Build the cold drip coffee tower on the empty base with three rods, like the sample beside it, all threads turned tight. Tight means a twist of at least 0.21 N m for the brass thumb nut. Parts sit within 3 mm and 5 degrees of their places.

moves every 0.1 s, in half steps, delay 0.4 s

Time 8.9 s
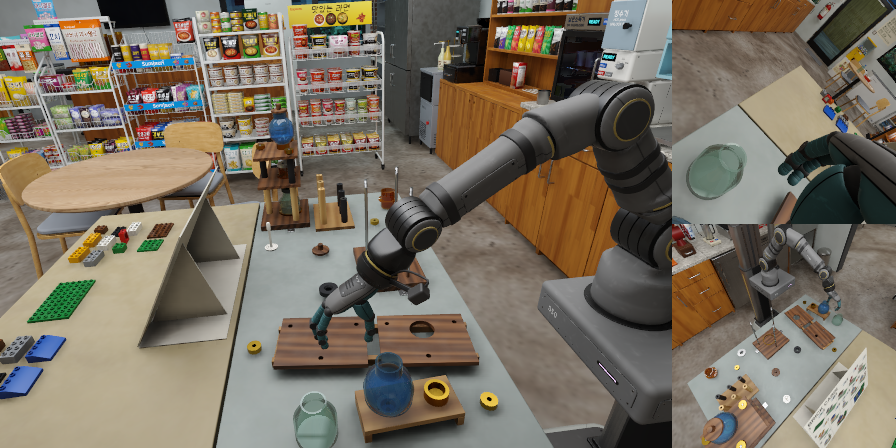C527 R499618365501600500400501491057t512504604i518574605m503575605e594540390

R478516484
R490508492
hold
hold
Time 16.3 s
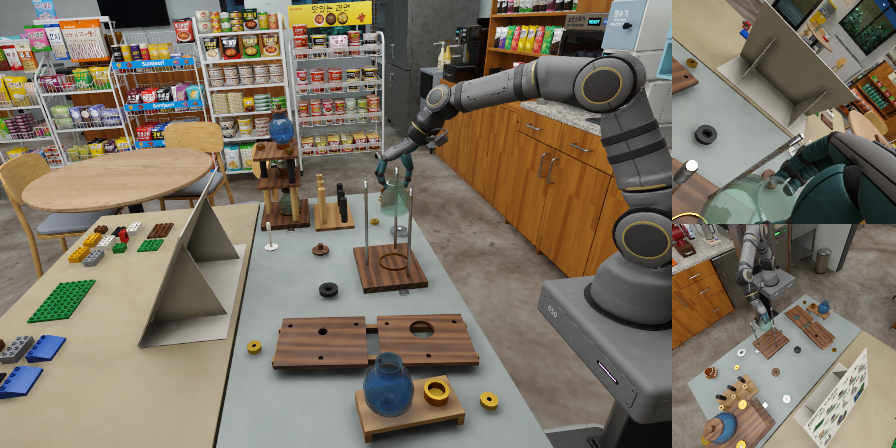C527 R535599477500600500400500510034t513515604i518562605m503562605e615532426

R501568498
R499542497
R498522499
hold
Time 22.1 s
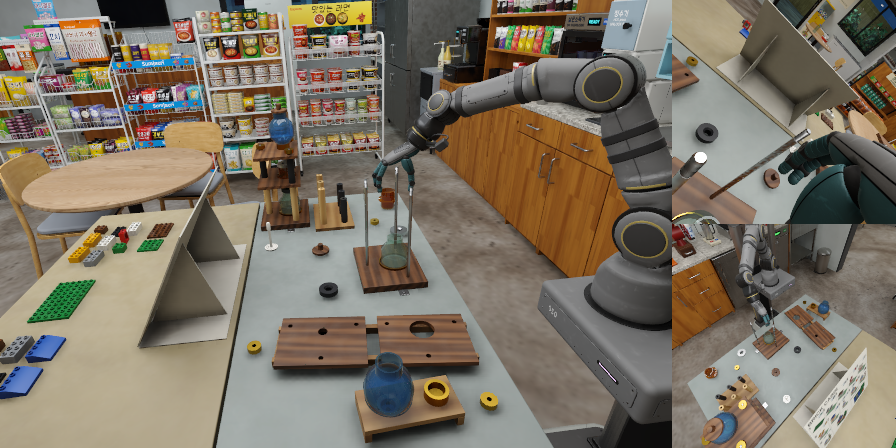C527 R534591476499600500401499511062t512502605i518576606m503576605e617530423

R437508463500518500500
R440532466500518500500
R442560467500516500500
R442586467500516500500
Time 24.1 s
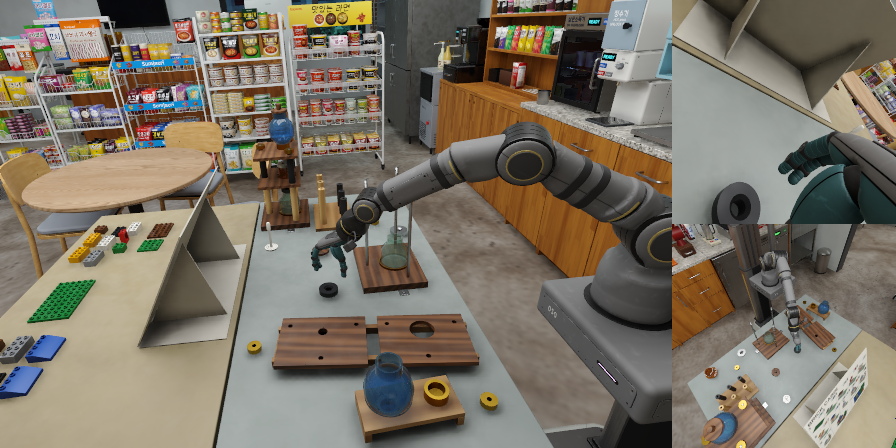C527 R492640452500600500414500551062t512502605i518576606m503576605e580559413

hold
hold
R502518501t501502500m500499500
R502536501t501511500i500494500m500496499
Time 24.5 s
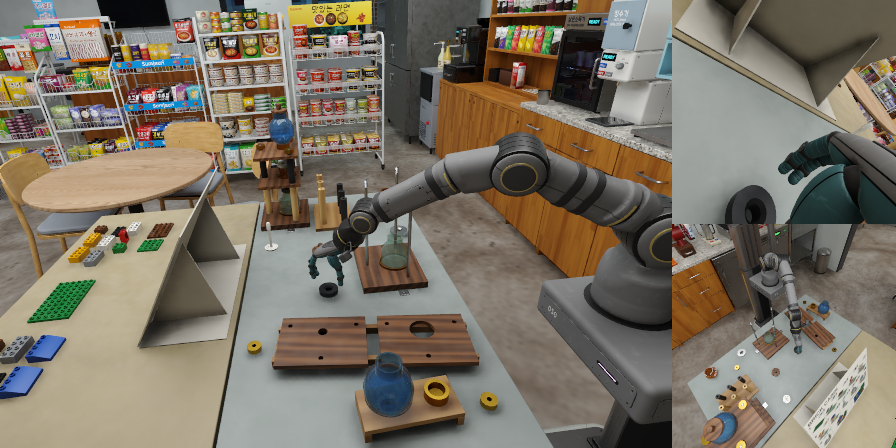C527 R491643451500600500414500552062t512502605i518576606m503576605e579561412

R502548501t500502500i500499500m500499500
R500544500t500512500i500492500m500496500
R500530500t500496500i500502500m500501501
Rm500501500
hold
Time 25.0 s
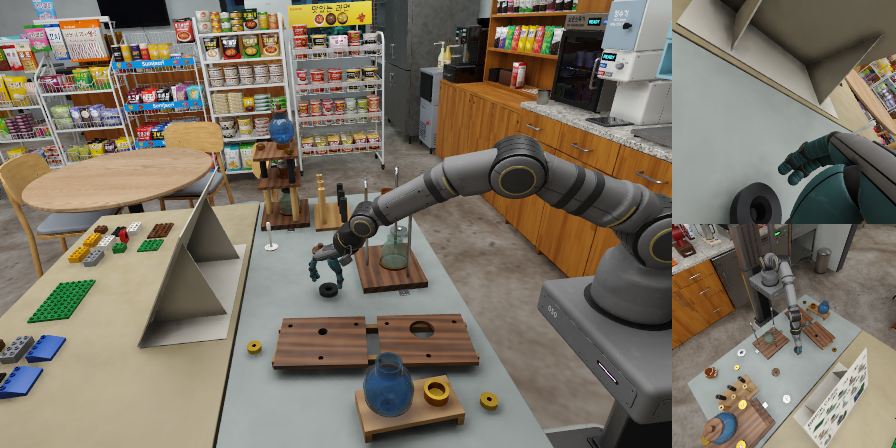C527 R491647451500600500414500552053t513508605i518573606m503574605e578563412

hold
hold
hold
Rt500503500i500497500m500495500
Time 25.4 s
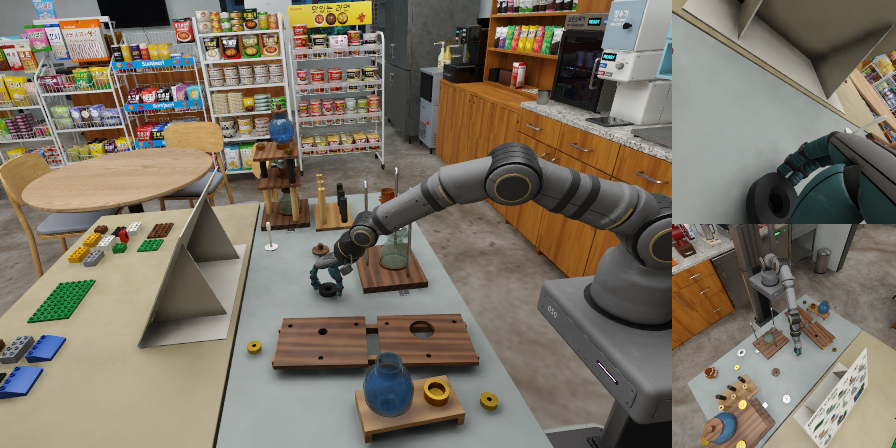C527 R491651451500600500414500552056t513506605i518574606m503574605e577565413

hold
Rt500503500i500497500m500495500
Rt500503500i500496500m500495500
Rt500503500m500495500
Rt500503500i500496500m500495500
Rt500503500i500496500m500495500
Rt500504500i500496500m500495500
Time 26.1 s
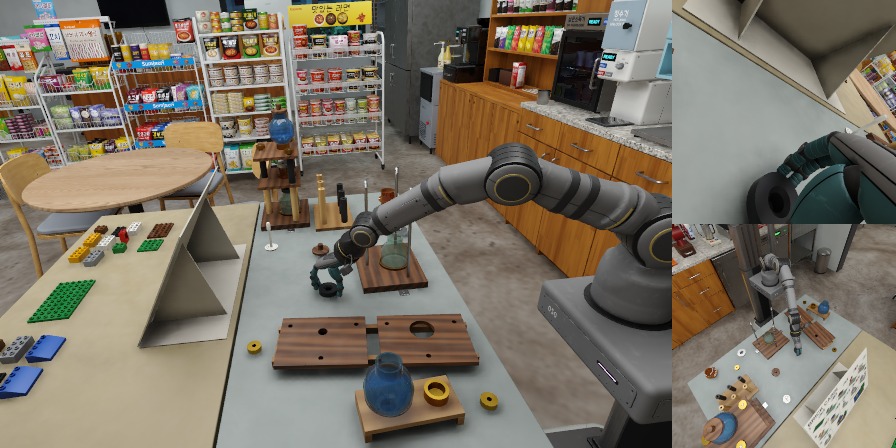C527 R491651451500600500414500552052t513507605i518572606m503570605e577565413

Rt500499500i500495500m500501500
Ri500495500m500501500
Ri500497500
Rt500507499i500497499m500496499
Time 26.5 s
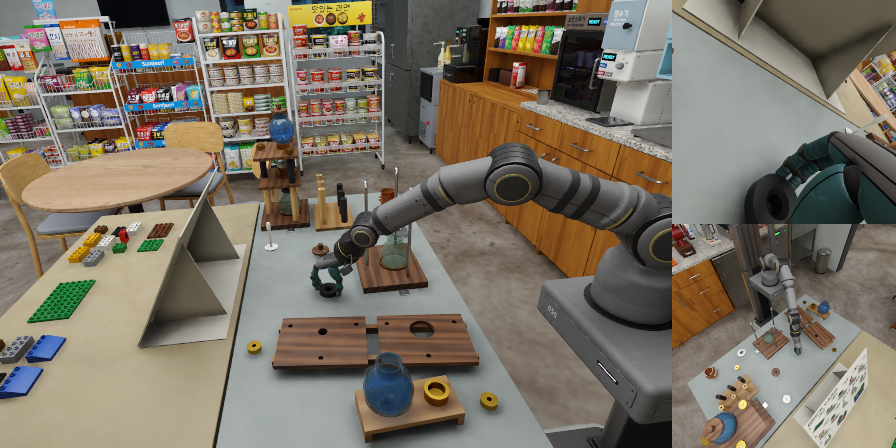C527 R491651451500600500414500552045t513509605i518567606m503565605e577565413

Rt501515499i500494499m500494499
Rt501519498i500490498m500493499
R499486502
R499464502t501518497i499488497m501492498
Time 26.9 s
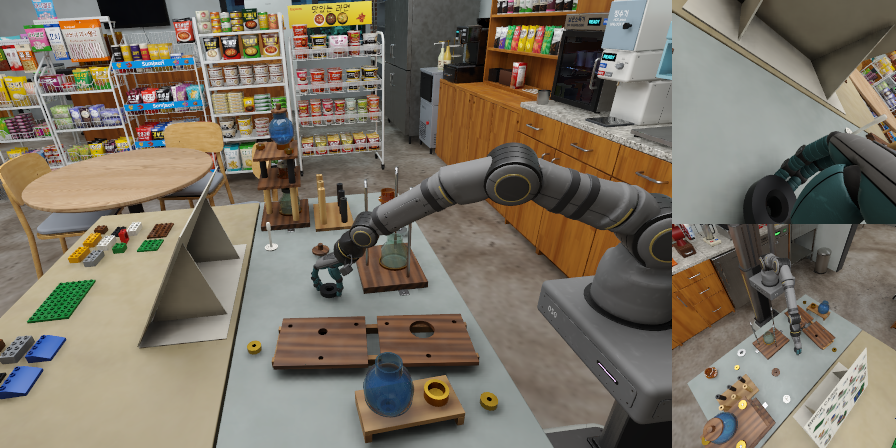C527 R491651451500600500414500552045t513507605i518564606m503566605e577565413

R507434505t500515498i499490498m501493498
R516406510500498500500t500512499i499492499m501494499
R528386516500496500500
R537372521500494500500m500495499
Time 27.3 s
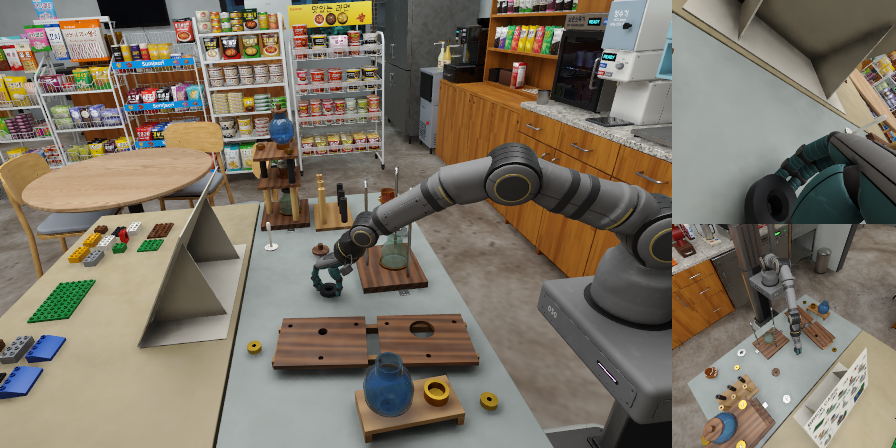C527 R491650451500600500414500552041t513510605i518564605m503564606e577564413

R543366523500494500500t501514498
R546366527498494499500t501516497i500491498m500494498
R546366527498494499500t501518497i500490498m500493498
R546366527498494499500i500489498
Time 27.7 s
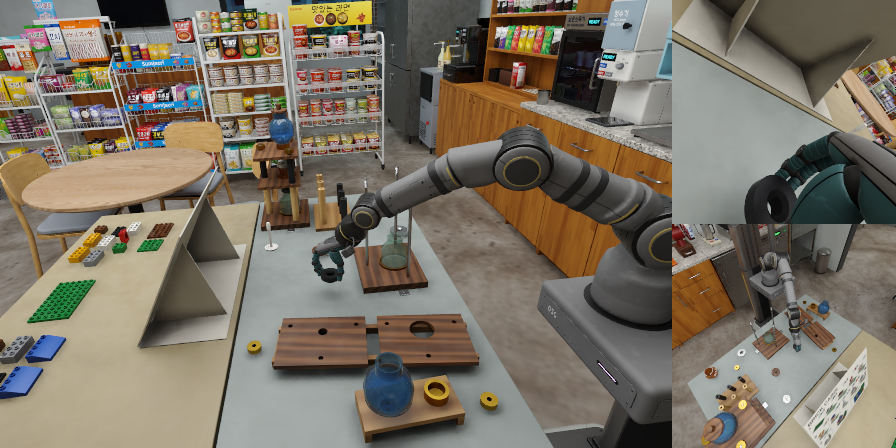C527 R493635453500600500414500550041t513509605i518563605m504564606e583553413

R546366527500492500500
R548366527501492498500t501515498i499491498m500494498
R550370528501492498500t501514499i499492499m501495499
R551376531500492500500t501513499i499493499
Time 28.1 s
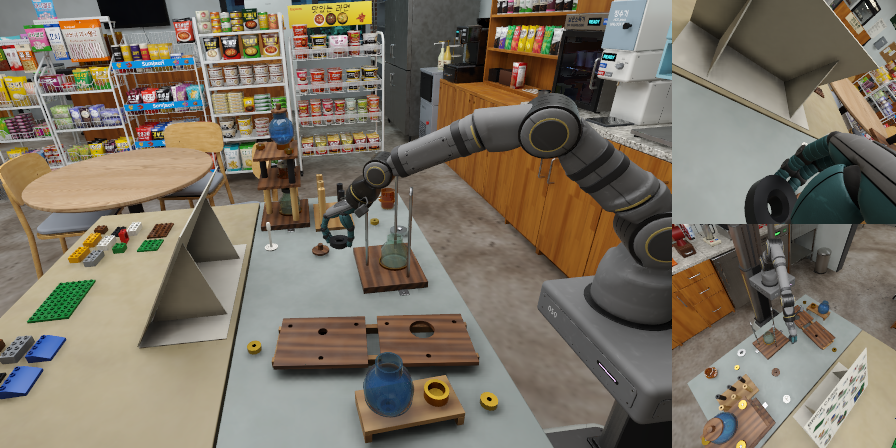C527 R501614457500600500412500547041t513510604i518563605m503563605e594541415

R553396531500492500500t501515499i499492499
R555420532500492500500t501513499i500493499m500495499
R563452537498490499500
R579476547501488498500
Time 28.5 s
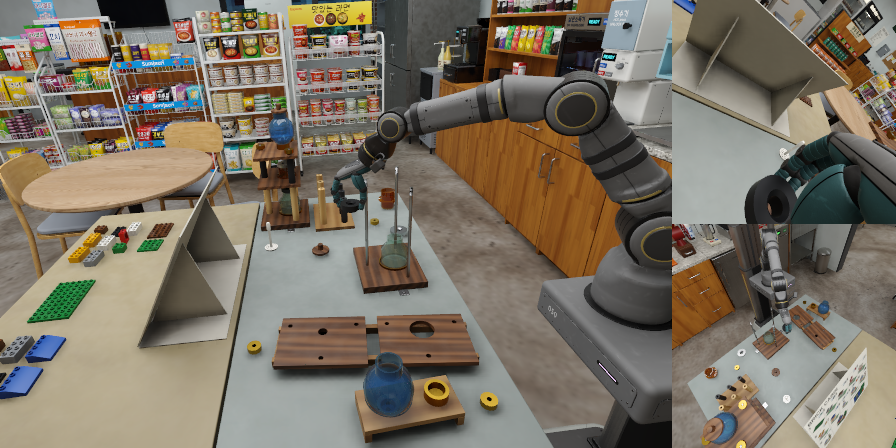C527 R508592461500600500410500543041t513509604i518563605m503563605e603535416

R584502551500488500500
R581522547500488500500
R567546538500490500500
R553568531501492498500
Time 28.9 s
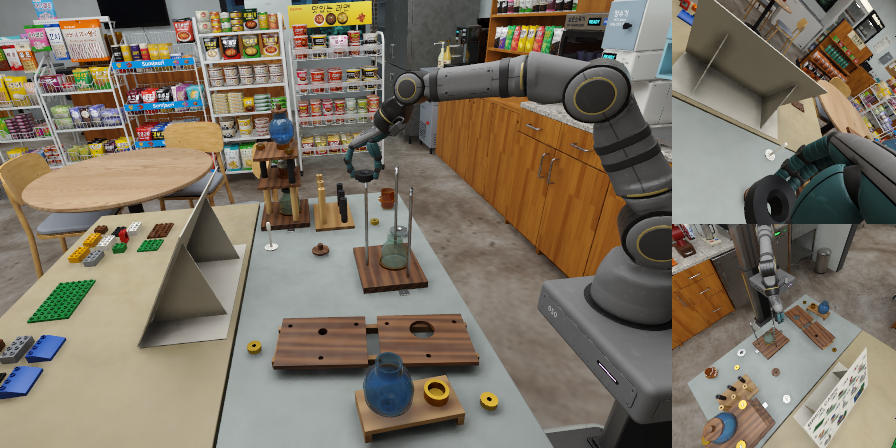C527 R518580467500600500408500539041t513510605i518563605m503564605e610531417

R537592521
R524614515
R514628509498498499500
R508636503
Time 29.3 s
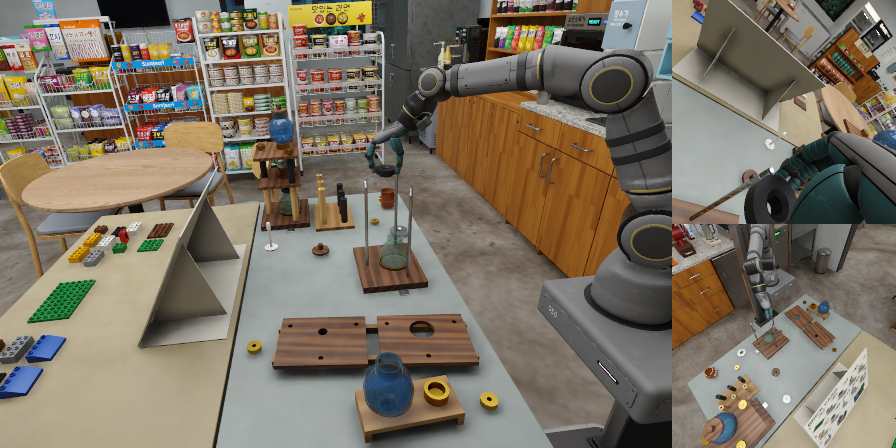C527 R531584474499600500405499533041t513510605i518563606m503564605e616529418

R502628501
R500612500
R500588500t501514498i499492498m500494498
R500566500t501513499i499492499
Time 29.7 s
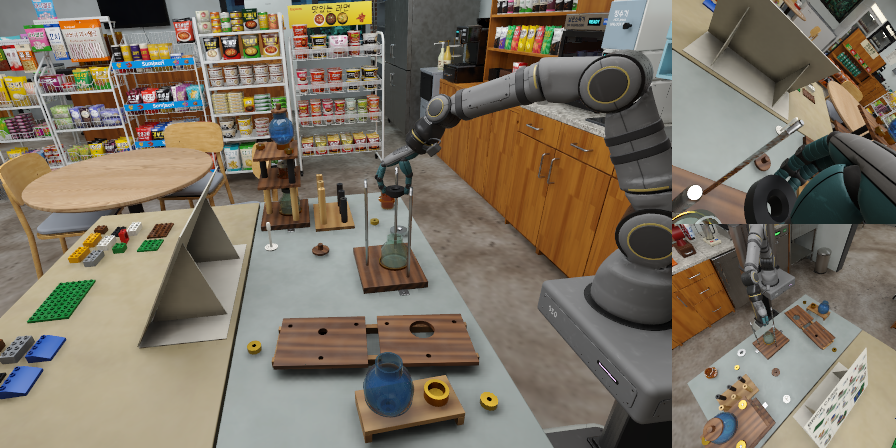C527 R535602477500600500405500531041t513510605i518563606m503564605e614531422

R500544500
Rm501495499
hold
hold
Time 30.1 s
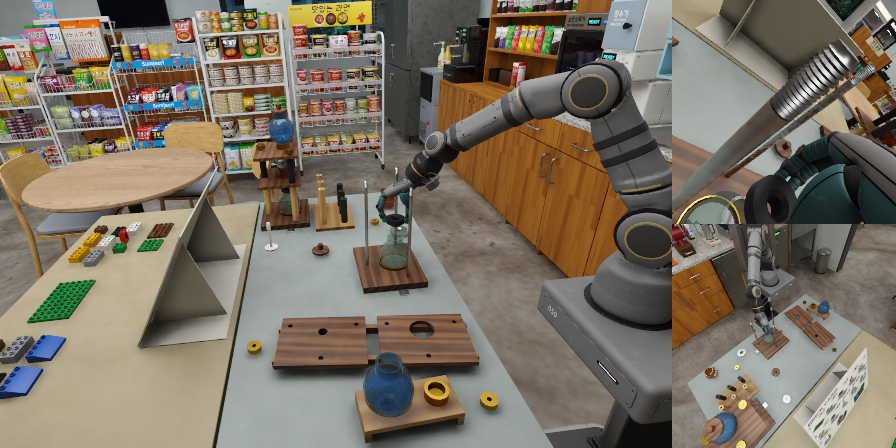C527 R535620477500600500405500531041t513510605i518563605m503563605e611534427

hold
hold
R498500499502500501500
hold
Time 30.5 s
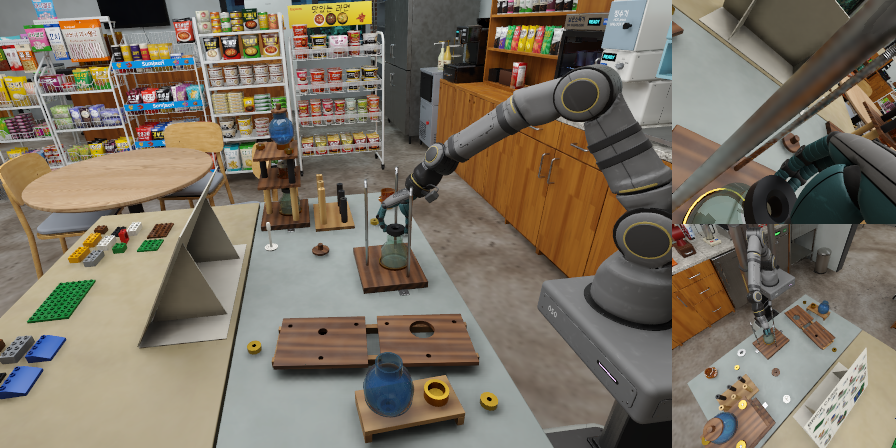C527 R535624477500600500405500531041t514509605i518563606m503563605e611535428

R496504501
R497508501
R497512501
R498514499
R500514500
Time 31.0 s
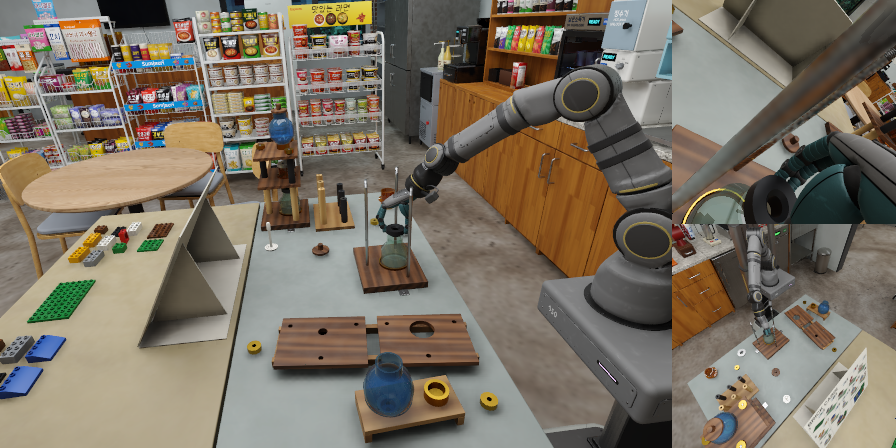C527 R535624477500600500405500531041t514509605i518563606m504563605e611535428

R500514500
R500512500
hold
hold
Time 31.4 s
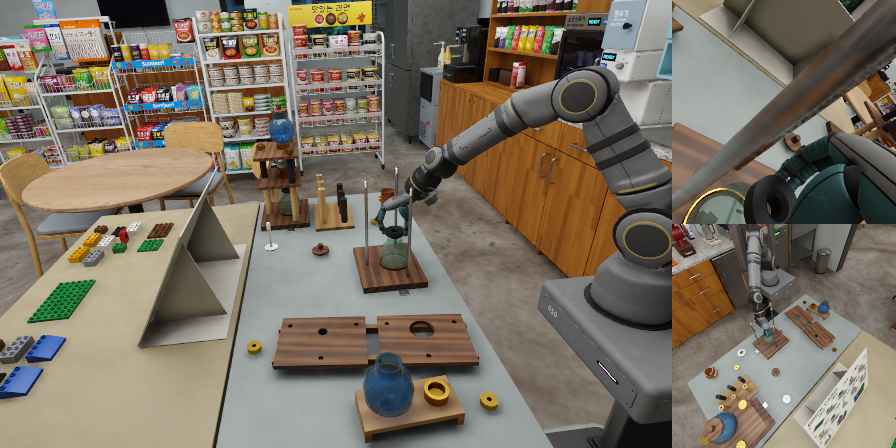C527 R535626477500600500405500531041t514509605i518563606m504563605e610536430

hold
Rt500510499i500494499m500496499
Rt500503500i500498500m500499500
Rt500499500i500501500m500501500
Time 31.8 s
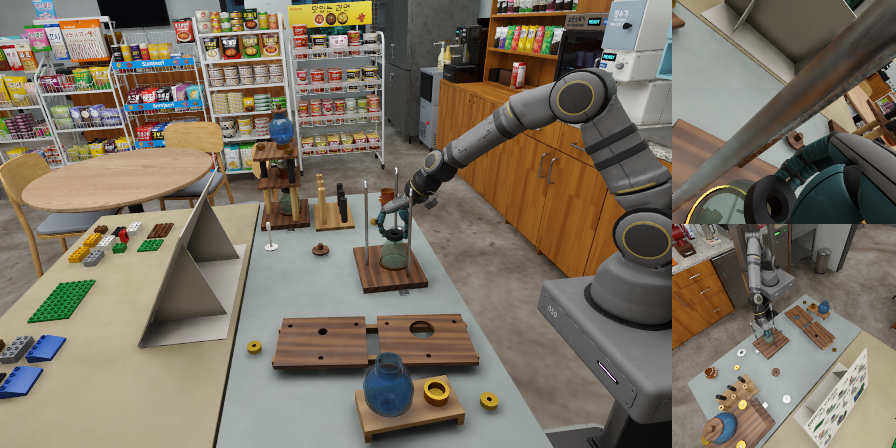C527 R535628477500600500405500531041t513509605i518563606m503564605e610537430

Rt500499500i500502500
Rt500498500i500502500m500502500
Rt500498500i500502500m500503500
Rt500495500i500507500m500508500
Rt500492500i500512500m500511500
Rt500495500i500510500
Rt499499500
R498496499
R500478500
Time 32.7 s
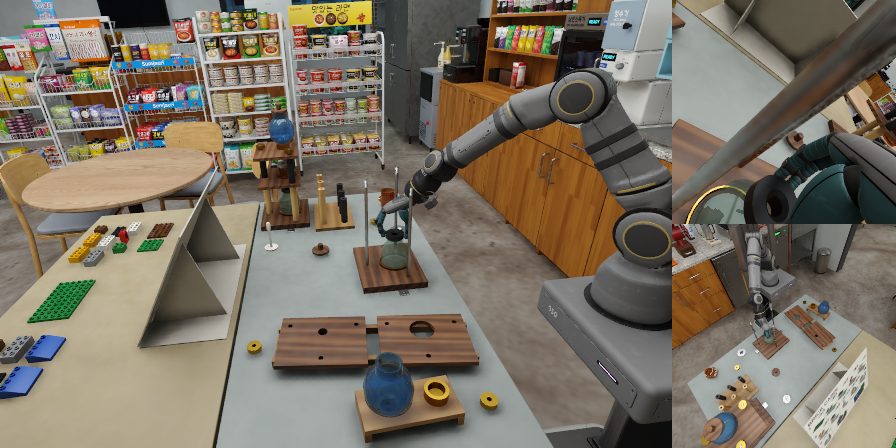C527 R535628477500600500405500531049t513506605i518567606m503568605e610537430

R500454500
R500422500
R500398500
R498378499
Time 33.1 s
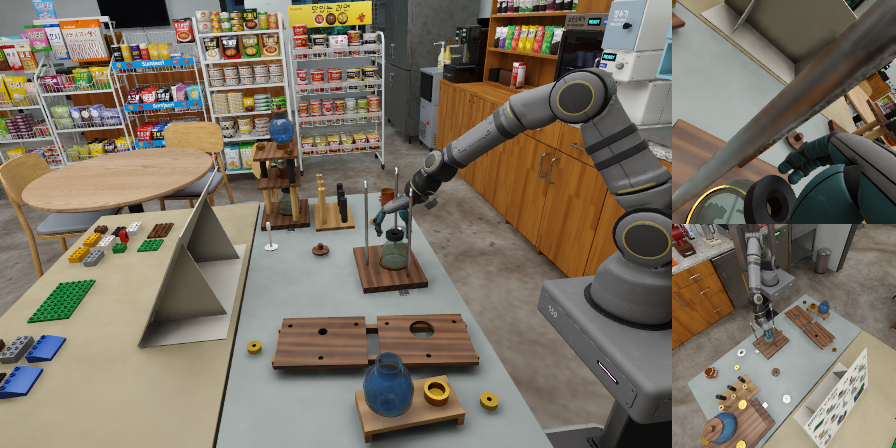C527 R535628477500600500405500531062t513502605i518577606m503577605e610537430

R500370500
R500366500
R500370500
R500384500
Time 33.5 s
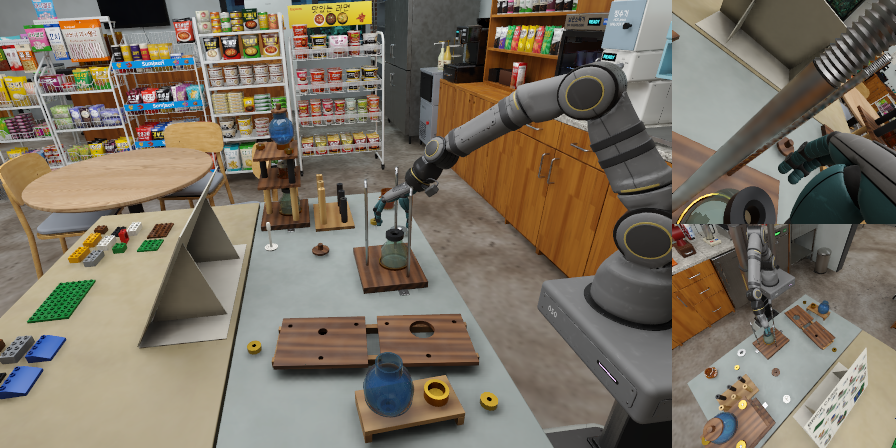C527 R535618477500600500405499531062t513502605i518577606m503577605e612534426

R498404499
R500428500
R498448499
R500470500
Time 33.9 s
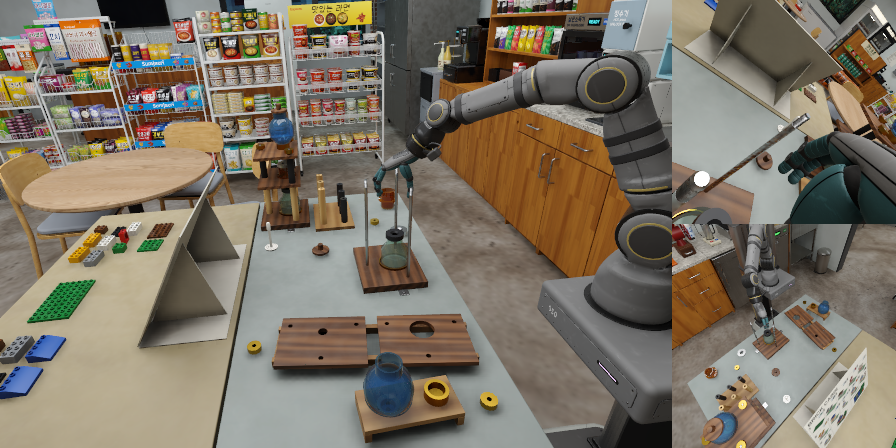C527 R535594477500600500405499531062t513502605i518577606m503577605e616529419

hold
hold
R498498499
hold
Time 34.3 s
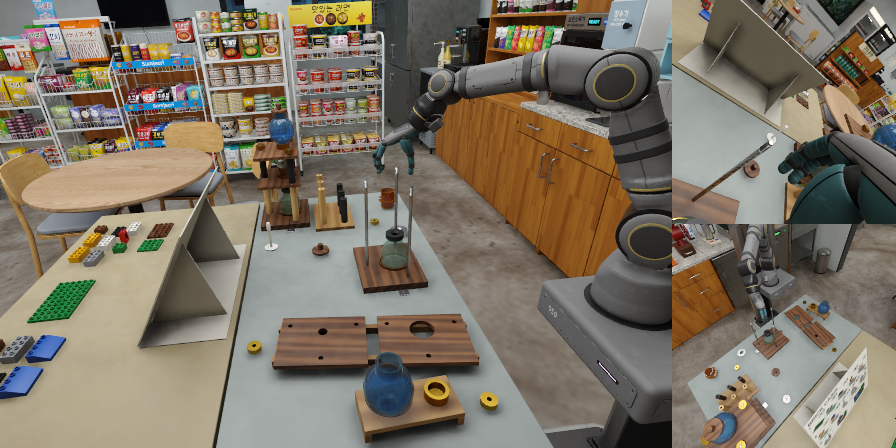C527 R535583477500600500405500531062t513502605i518577606m503577605e617529418

hold
B500498500
B500491500
B500482500
B500472500
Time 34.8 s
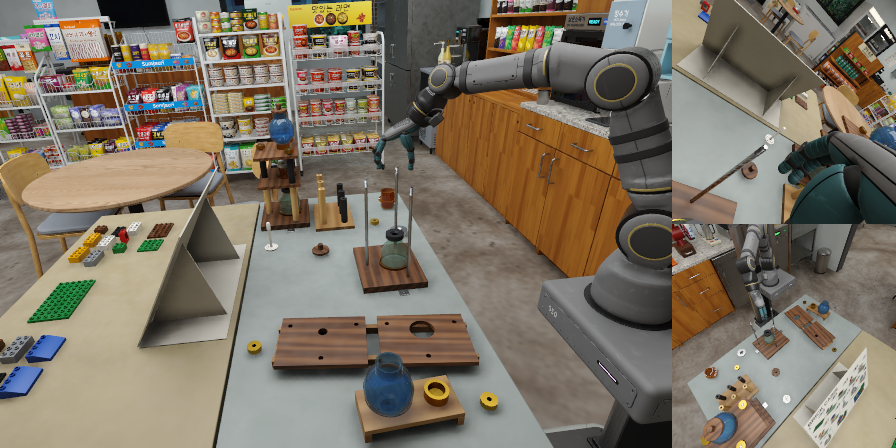C527 R535581477500600500405500531062t513502605i518577606m503577605e617529418

B500462500
B500454500
B500446500
B499440500
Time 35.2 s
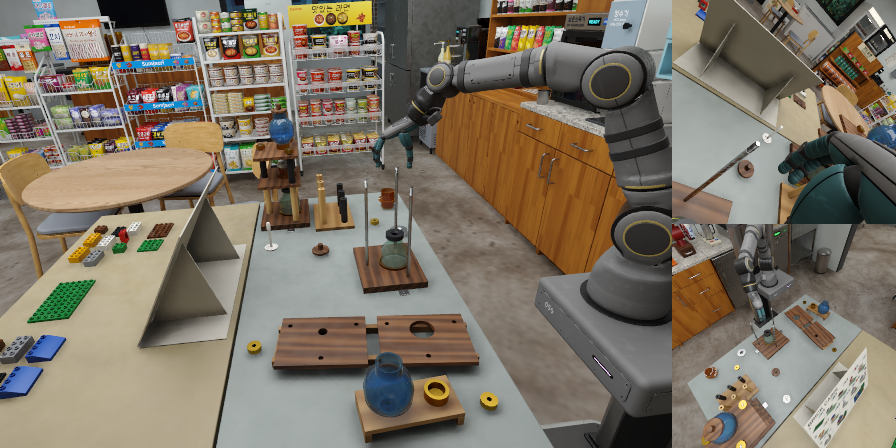C527 R534581483500600501405500531062t513502605i518577606m503577605e616529424

B499435500
B500431500
B500429500
B500427500
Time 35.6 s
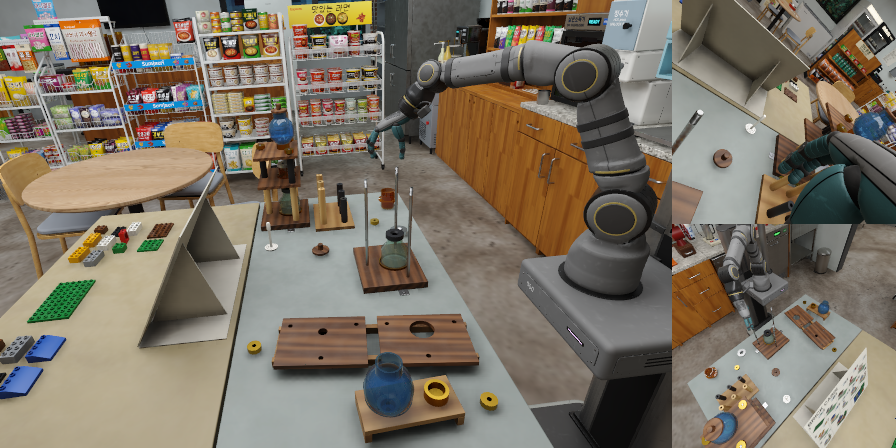C527 R532581501500600501405500531062t513502605i518577606m503577605e615529439

B499428500
B500429500
B500433500
B500437500
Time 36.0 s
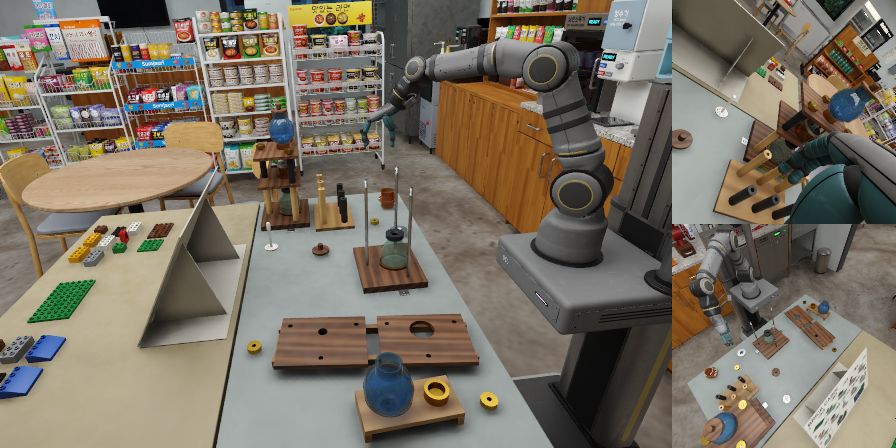C527 R528581534500600500405500531062t513502605i518577606m503577605e611529475

B499443500
B500449500
B500457500
B500466500
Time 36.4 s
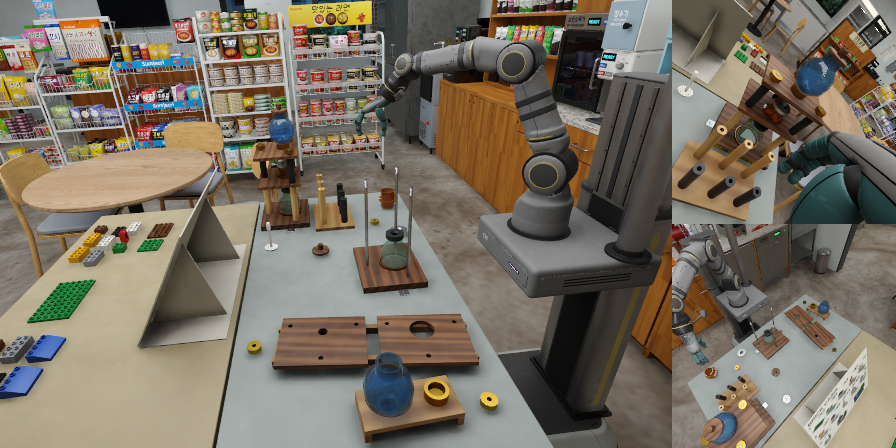C527 R525581562500600500405500531062t513502605i518577606m503577605e608529503

B500475500
B500485500
hold
hold
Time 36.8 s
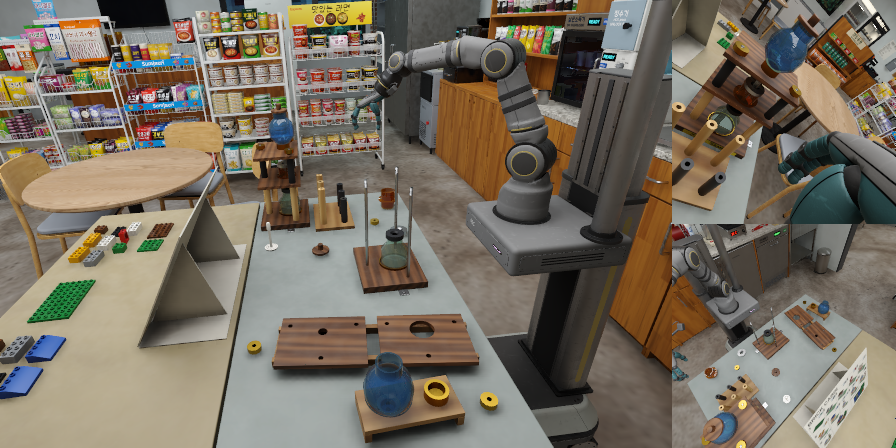C527 R523581580500600500405500531062t513502605i518577606m503577605e606529521

hold
hold
hold
R484512484505498498500t500502500i500498500m500496500
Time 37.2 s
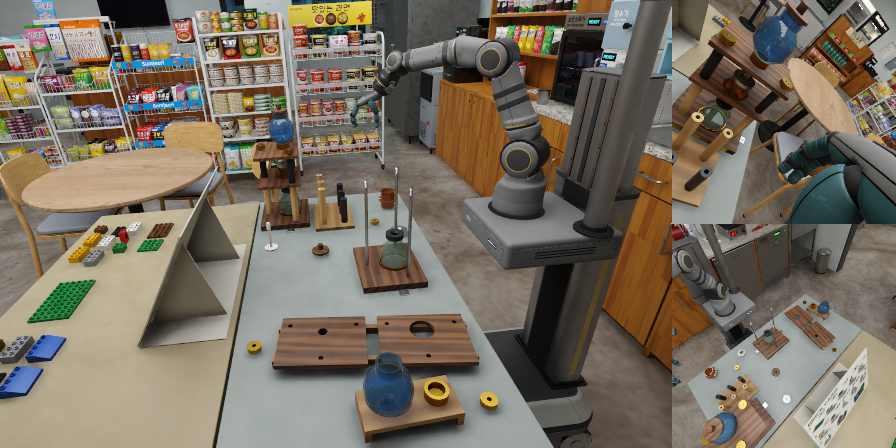C527 R523581584500600500405500531062t513502605i518577606m503577605e606529525

R468526465512496496500t500508500i500493500m500491500
R444544442519492494500t500510500i500490500m500489500
R429558424526490492500t500510500i500490500m500495500
R419568412530488492500t500502500i500497500m500495500
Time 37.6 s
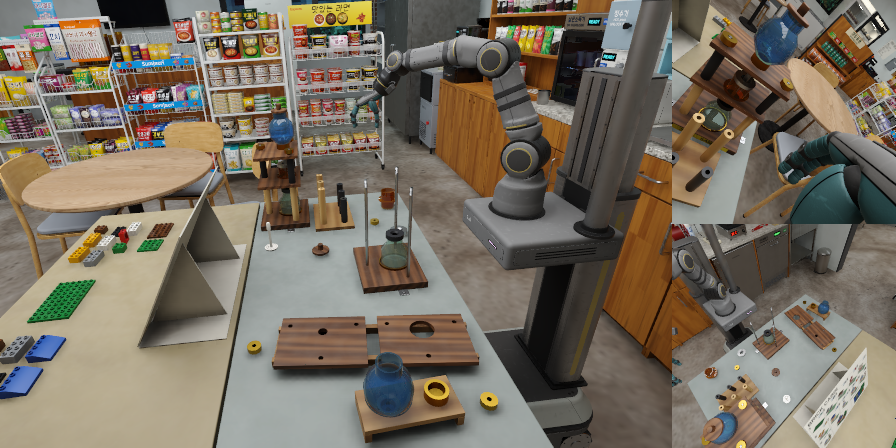C527 R523581584500600500405500531062t513502605i518577606m503577605e606529525

R412574406532488492500t500503500i500497500
R409576402532488492500t500501499i500497499m500498499
R409576402532488492500t501510498i499491498m500497499
R409576402534486495500t500500499i500499500m500499500
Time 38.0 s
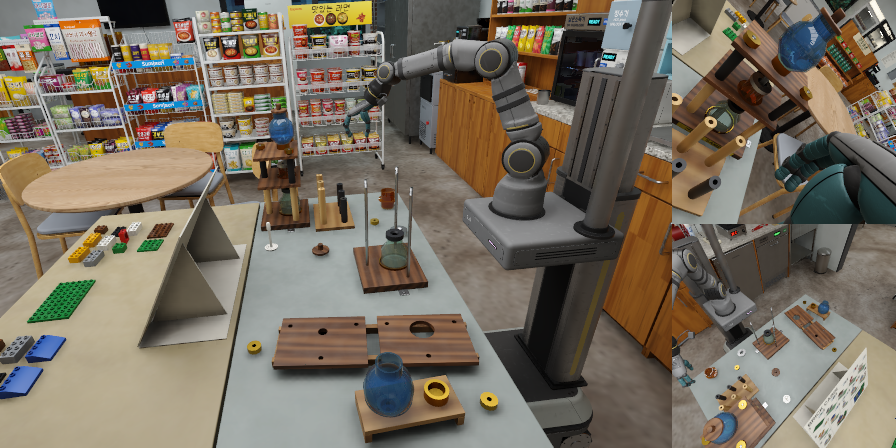C527 R513589573504599514403500526042t513512605i518566606m503567606e602529521

R412574406534486495500t500499500m500500501
R422566415531488496500t500497501
R434556428527490497500t500499501m500501500
R451540447520494498500
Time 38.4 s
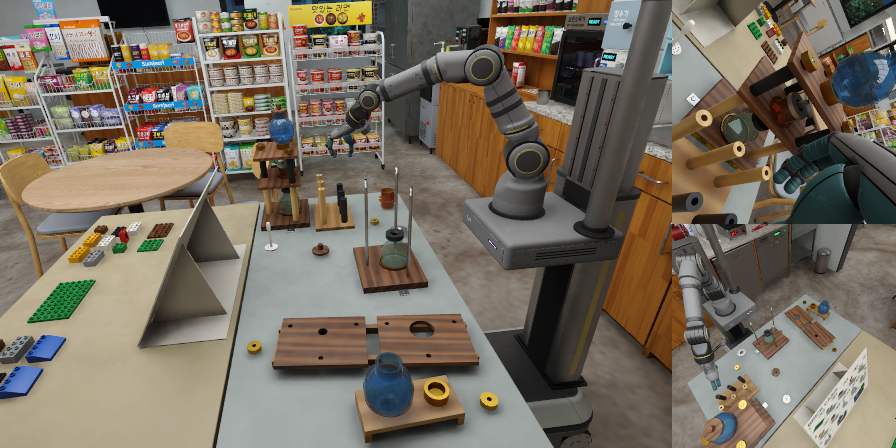C527 R498602558507595532402501520032t513517604i518561605m503564605e591533514

R465528462513496498500
R478516478
R491508490504498499500
hold
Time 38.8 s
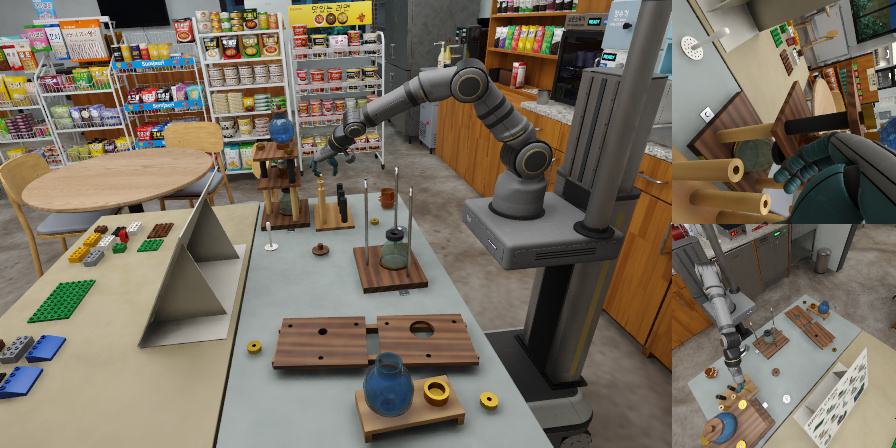C527 R487612546507588547401500514038t513514605i518564606m503565605e581541505

R500500500
hold
hold
R500518500t500503500i500498500m500499500
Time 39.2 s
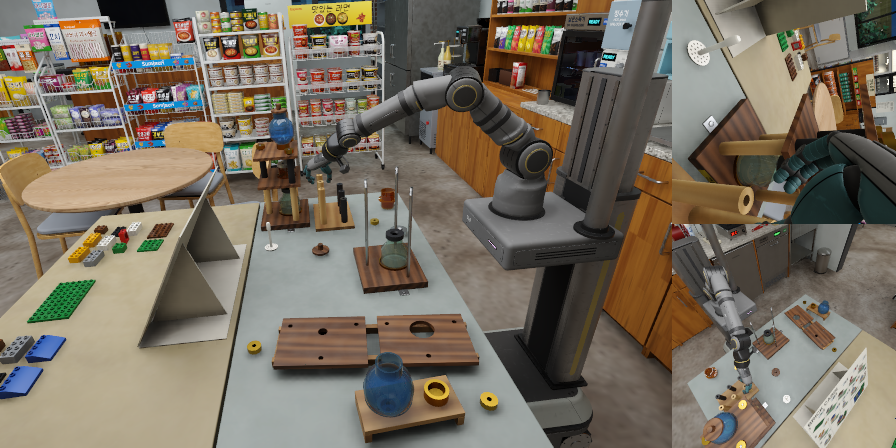C527 R484614543507587550401500513038t513514605i518564606m503565605e578543502

R500538500t500510499i500493499m500497500
R500560500t500503500i500497500m500499500
R499572502t499500500i499500500m500498500
R500574500t500497500i500502500
R500570500
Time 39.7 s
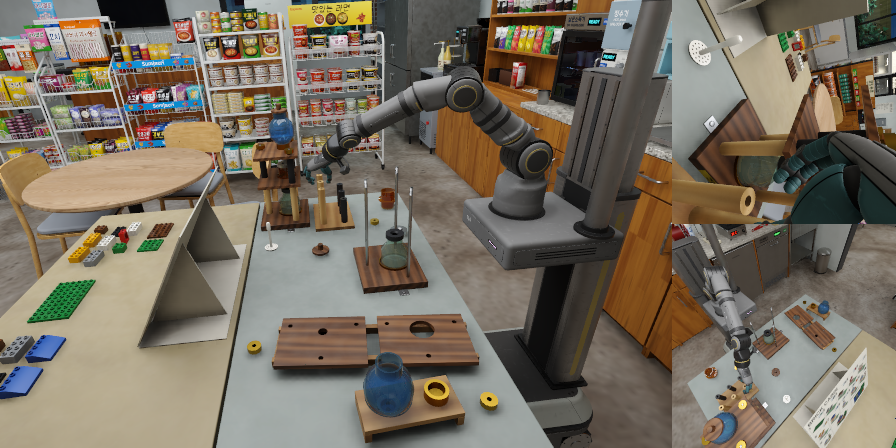C527 R484616543506586550401500512034t513517605i518562606m503564605e578544502

R500558500t500499500
R500544500
R500526500499500502500
hold
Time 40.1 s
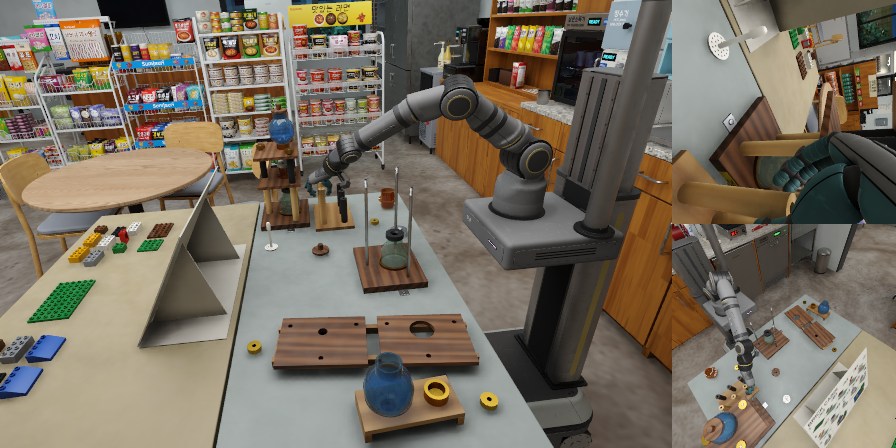C527 R484627543506586550401500512032t513517605i518562605m503562605e574549499

hold
hold
hold
Rt500505500i500495500m500495500
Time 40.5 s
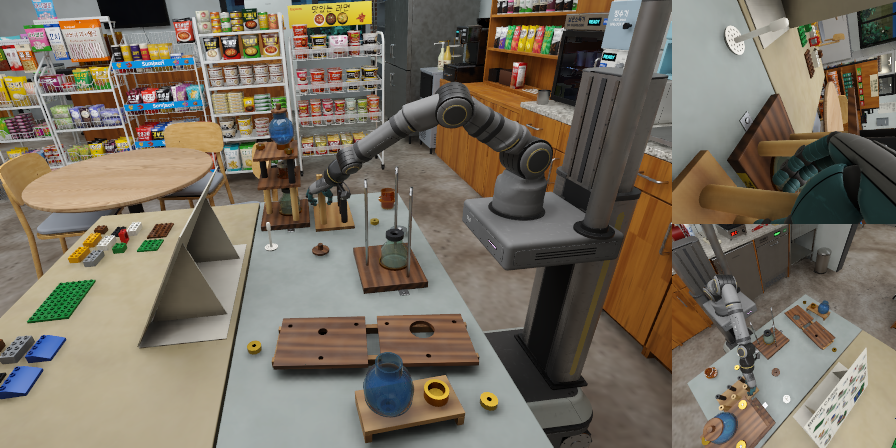C527 R484633543506587550401500512032t513517605i518562605m503562605e572552498

hold
Rt500505500m500495500
Rt500505500i500495500m500495500
Rt500505500i500495500m500495500
Ri500495500m500495500
Rt500505500i500495500m500495500
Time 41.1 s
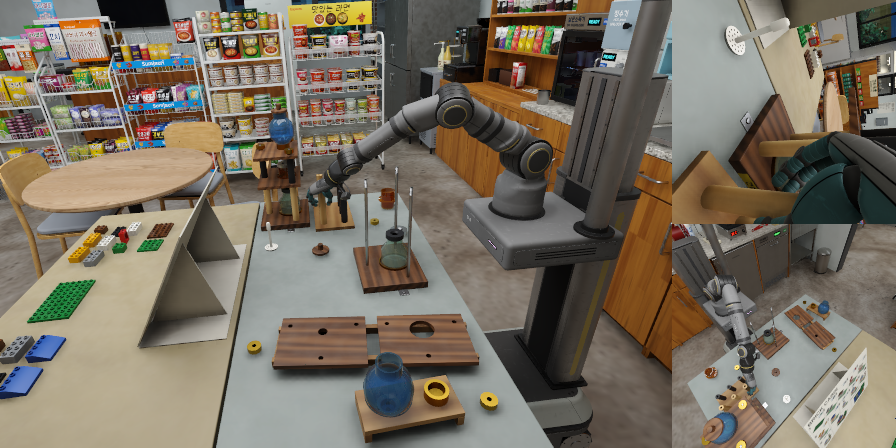C527 R484633543506587550401500512025t513520605i518558605m503558605e572552498

Rt500500499m500500499
Rt500505498i500498499m500499499
Rt501510497i499496498m500498498
Rt501512497i499496498m500497499
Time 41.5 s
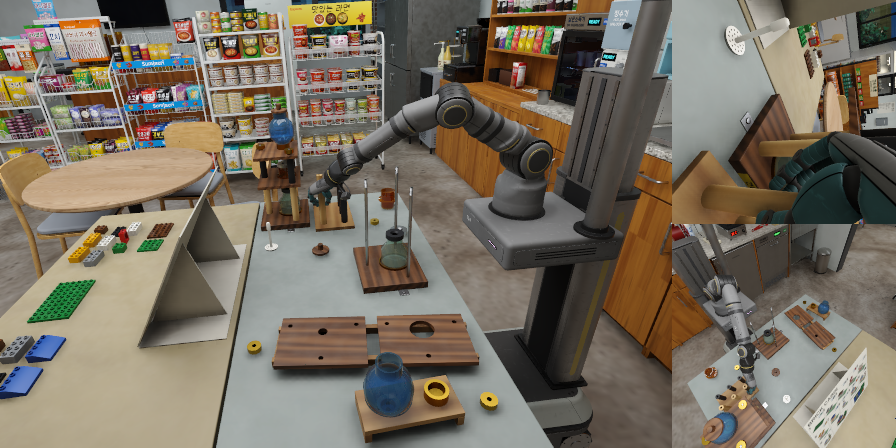C527 R484633543506587550401500512017t513524605i518553605m503553606e572552498

Rt501510498m500496499
R500488500i500495499
R499466502t500508498
R503438499i500494498
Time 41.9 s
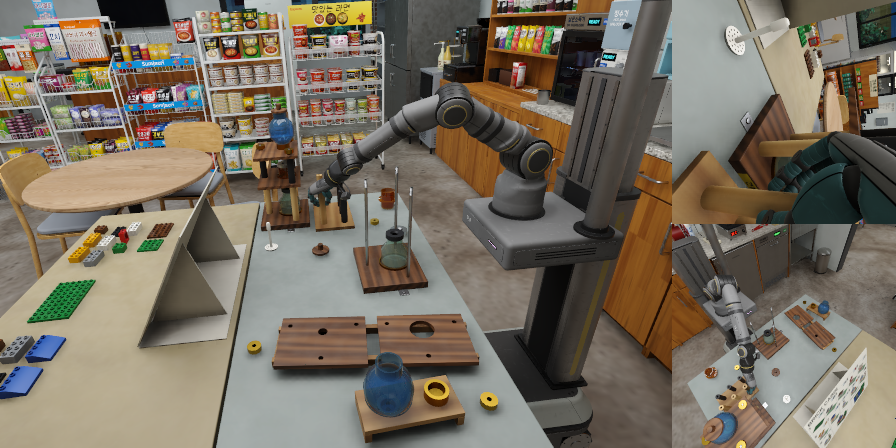C527 R484633543506587550401500512015t513525604i518552605m503553605e572552498

R504412495
R512402483498498499500
R522404467
R538414446498496499500
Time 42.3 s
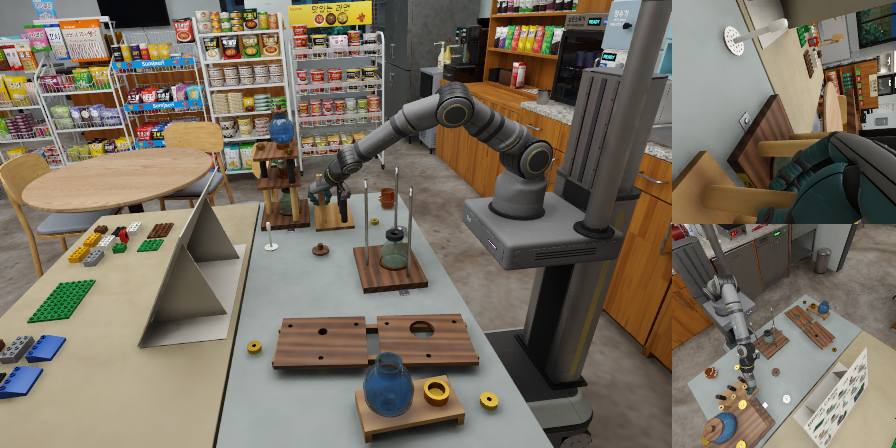C527 R484631543506587550401500512014t513526604i518552605m503553605e573550499

R554422424500494500500
R564428408500492500500
R572430398500492500500
R573430394498492499500
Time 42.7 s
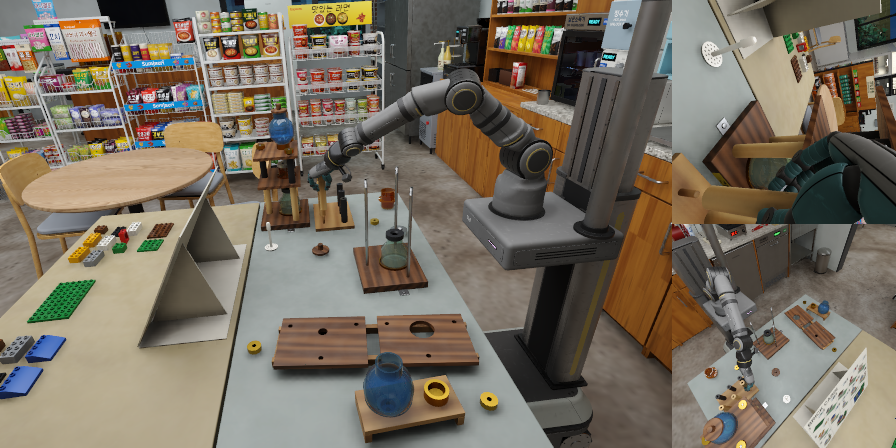C527 R486616540505587549401500512014t513526604i518552605m503553605e581541499

R576430393498492499500
R576430393498492499500
R576430393499492497500
R576430393499492497500
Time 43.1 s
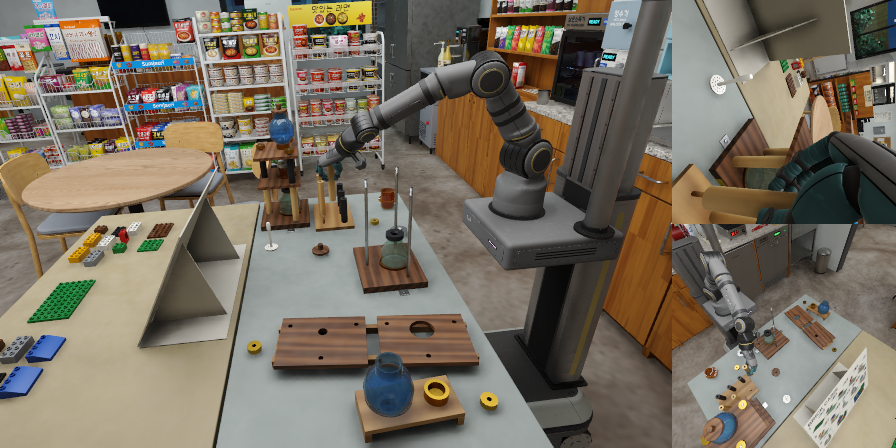C527 R496604525503587549400499507014t513526604i518552605m503553605e596531495

R576430393499492497500
R574430392500492500500
R574430392500492500500
R575428391500492500500
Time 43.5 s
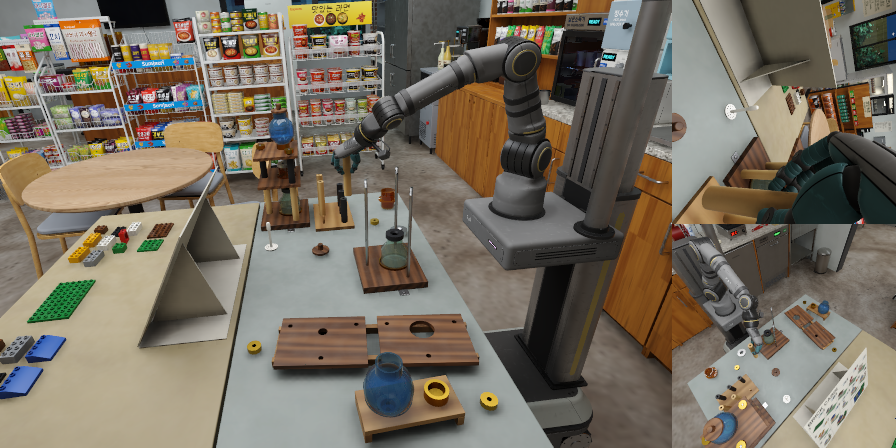C527 R509592507500587549400499502014t513526604i518552605m503553605e610525499

R575428391498492499500
R576430391498492499500
R574436392498492499500
R569448399498492499500
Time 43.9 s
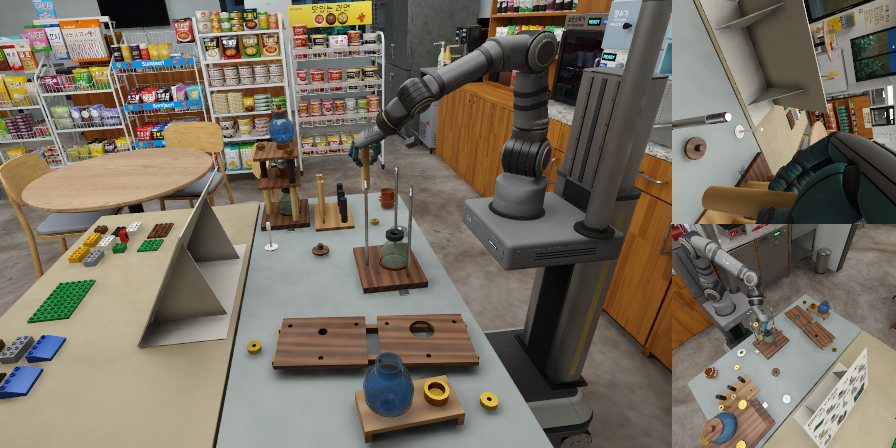C527 R521581490498588548400499497014t513526604i518552605m503553605e618523504

R561464411
R551482429499494497500
R537496449
R522504467
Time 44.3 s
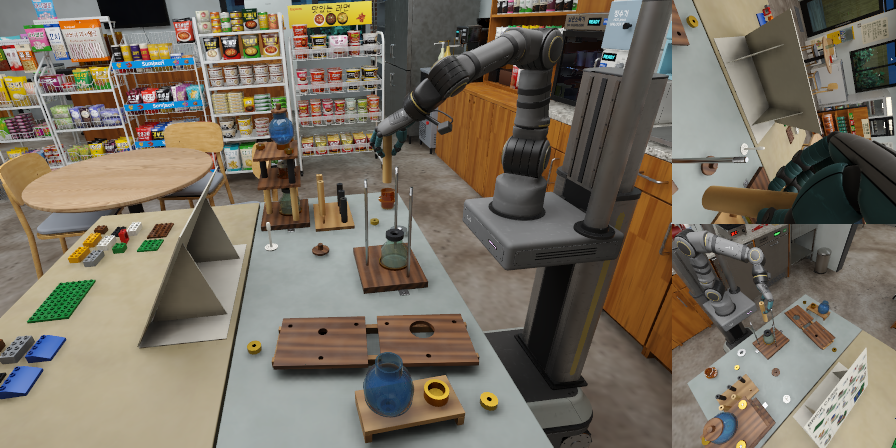C527 R533570472496588547400499492014t513526604i518551605m503553605e621523505

hold
R502502494t499509498i500496499
R500500500
hold
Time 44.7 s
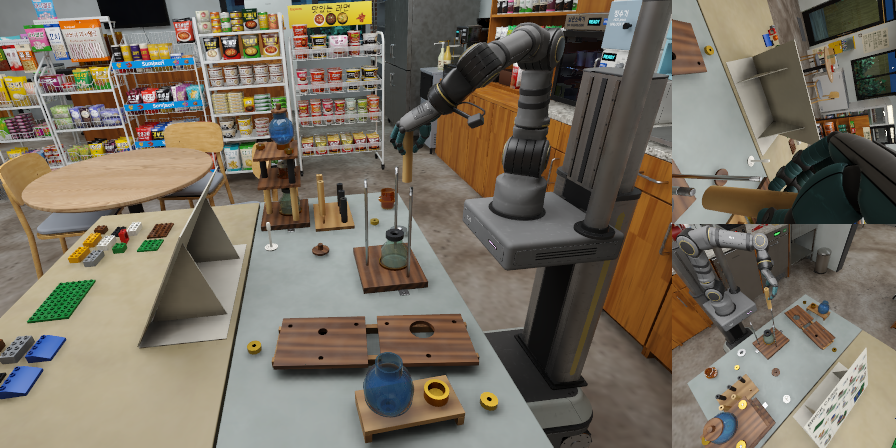C527 R542567460495588547401500489014t513526604i518551605m503553605e621523503

hold
hold
hold
hold
